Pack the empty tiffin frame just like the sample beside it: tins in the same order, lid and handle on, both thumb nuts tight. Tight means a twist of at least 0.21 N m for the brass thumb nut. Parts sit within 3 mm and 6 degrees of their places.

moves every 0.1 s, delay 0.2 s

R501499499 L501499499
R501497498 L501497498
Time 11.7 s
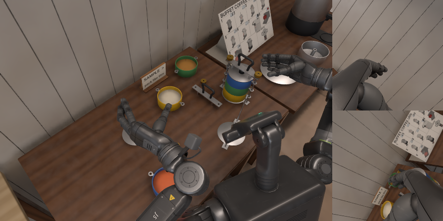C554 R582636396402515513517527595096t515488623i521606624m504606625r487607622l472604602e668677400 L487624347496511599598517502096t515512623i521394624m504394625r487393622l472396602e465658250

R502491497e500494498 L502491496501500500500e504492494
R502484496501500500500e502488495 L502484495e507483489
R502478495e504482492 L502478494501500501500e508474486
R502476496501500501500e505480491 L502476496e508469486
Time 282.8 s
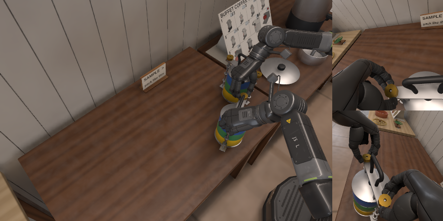C554 R572674396512594468406501466021t515530624i524566625m506564625r490541558l479541553e665637417 L555674363502598520600500494021t516474624i524437625m506440625r490460561l479461556e590633273

hold
Rr500502499 L502498502500501500500r500499498l500499498
L502498502500504500500
L502498502501508500500
L501498502501512500500r499499499l500499499
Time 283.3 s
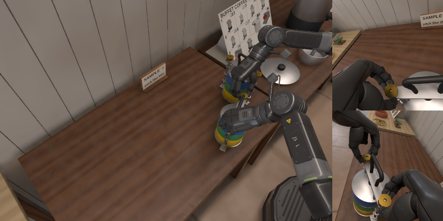C554 R572674396512594468406501466021t515530624i524566625m506564625r490543556l478542551e665637417 L555674363502598520600500493021t516474624i524437625m506440625r491460558l479460553e590633273

L501498503501517500500e502500490
L502498503501519500500
L503498503501519500500i498513496m500509497r500499499l500499499
L503498504501520500500
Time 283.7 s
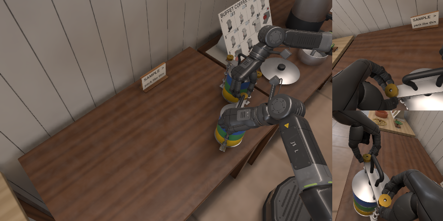C554 R572674396512594468406501466021t515529624i524566625m506564625r490543556l478542551e665637417 L555674363505598519597500475021t518474624i524437625m506441625r490459557l478459552e591634269

L503498505501520500500
L504498505501520500500
L504498505501520500500t499479494i498514495m500504498r500499500
L504498505502520500500
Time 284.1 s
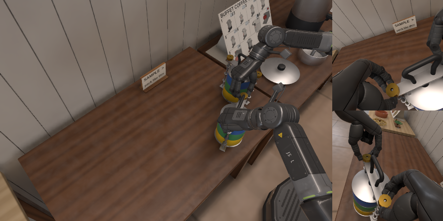C554 R572674396512594468406501466021t515529624i524565625m506564625r490543556l478542551e665637417 L555674363510598517587500450018t517473624i524436625m506444624r490458556l478458551e591635266

L505498505502520500500
L504498503501516500500m501500500
L504498503501513500500
L504498504501508500500
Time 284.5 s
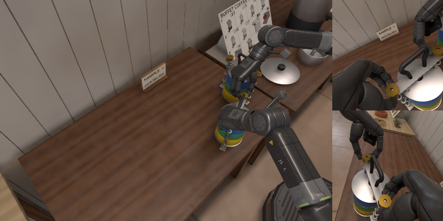C554 R572674397512594468406501466021t515529624i524565625m506563625r490543556l478542551e665637417 L555674364514598515571501430017t516473624i524436625m506446623r490457556l478458551e591637265

hold
L505498503
hold
Rt504524492m499492497 Lt498479493i497516495m500499501
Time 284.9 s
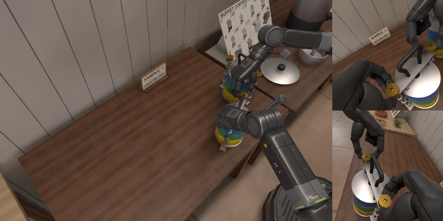C554 R572674397512594468406501466021t515529624i524565625m506563625r490543556l478542551e665637417 L555674364515598514565501424017t516473624i524436625m506445623r490457556l478458551e591637266

Lt499488497i499509498m500500501
Lt500499500i500501500m500501500
Lt501501500i501499500m500499500
Lt500501500i500498500m500498500
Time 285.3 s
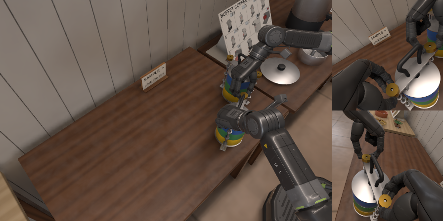C554 R572674397512594468406501466020t515529624i524565625m505564625r490543556l478542551e665637417 L555674364515598514565501424018t516473624i524436626m506445623r490457556l478458551e591637265

Lt500501500i500498500m500497500
Lt500502499i500497499m501496500
Lt499507499i500493499m501485501r500502502l500501501
Lt499507500m501481502r500501504l501502505
Lt499504501m501482502l500502504
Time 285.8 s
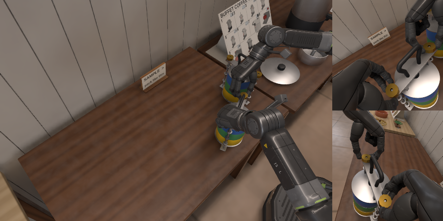C554 R572674397512594468406501466020t514529624i524565625m505564625r490543556l478542551e665637417 L555674364515598515565501424027t516477624i524432625m506439623r490458556l478458551e591637266

Lt499499500m500494501r500501506l501502504
Lt500498500m500501500l500501504
Lt500498500m499504500r500501505l501501504
L502499500r500500502l500500502
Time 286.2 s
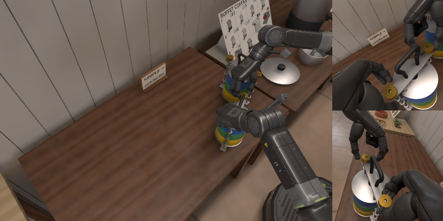C554 R572674397512594468406501466020t514529624i524565625m505564625r490543556l478542551e665637417 L556674365516598515564501423040t515480624i524427625m507425625r490460563l479461556e591637266

L503499501r500500502l500500502
L505499502499499500500l500500501
L505499502e500496501
L504498501500496500500
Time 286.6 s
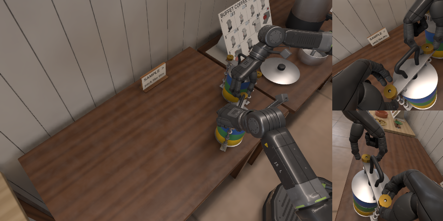C554 R572674396512594468406501466020t514529624i524565625m505564625r490543556l478542551e665637417 L556674365516598514565501424037t515479624i524427625m506427625r490460566l478461560e591637266

L503498500500491500500
L502498499500484500500
L501499499500475500500
L501499499500468500500
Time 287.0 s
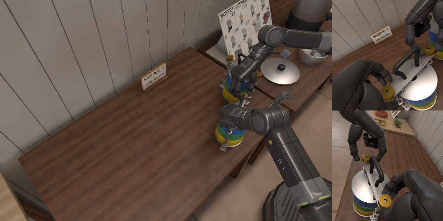C554 R572674396512594468406501466020t514529624i524565625m505564625r490543556l478542551e665637417 L557674365514598516574500433037t515479624i524427625m506427625r490460566l478461560e591636265

L501498499500466500500
L501498499500469500500e497493515
L502498500500476500500
L502499500499483500500
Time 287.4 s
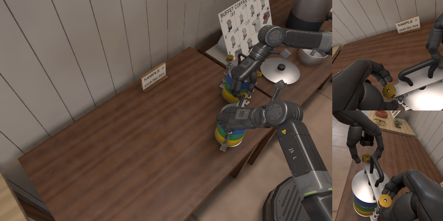C554 R572674396512594468406501466020t514529624i524565625m505564625r490543556l478542551e665637417 L556674365506598521596500472037t515479624i524427625m506427625r490460566l478461560e591634269

hold
L501499500
hold
hold
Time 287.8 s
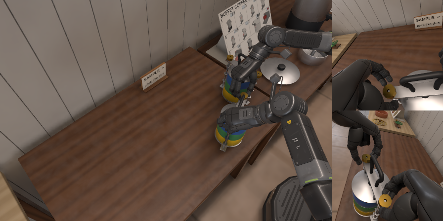C554 R572674396512594468406501466020t514529624i524565625m505564625r490543556l478542551e665637417 L556674364503598521599500487037t515479624i524427625m506427625r490460566l478461560e590633272

hold
hold
L502499500
hold
L502499500
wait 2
Lt500495500i500504500m500504500
hold
Lt500495500m500504500
Lt500496500i500504500m500504500
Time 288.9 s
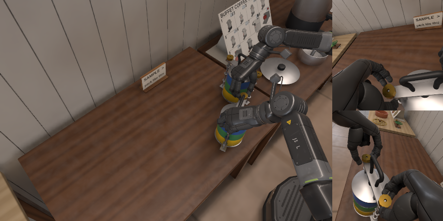C554 R572674396512594468406501466020t514529624i524565625m505564625r490543556l478542551e665637417 L556674364503598521599500487031t515476624i524430625m506430625r490460566l478461560e590633272

Lt500496500m500504500
Lt500501500i500504500m500499500
Li500504500
hold
Lt500498500i499499500
